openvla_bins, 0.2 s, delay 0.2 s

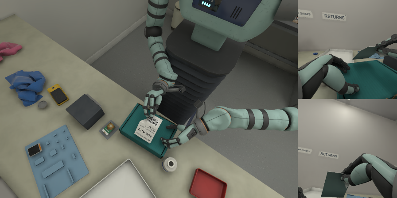R 7 59 511, -16 97 -16, -56 -22 -80, 0, tips 12 34 104, 18 40 105, 3 42 105. L 68 135 560, -76 5 65, 43 -70 56, 43, tips 13 -11 105, 18 -67 105, 4 -67 105. Base. Camera 638, 6 -47 -88

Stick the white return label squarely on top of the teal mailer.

126 133 135 128 128 127 0 128 128 128 128 128 128 128 128 128 120 140 117 128 128 128 135 128 128 128 128 128 128 130 126 128 128 128 128
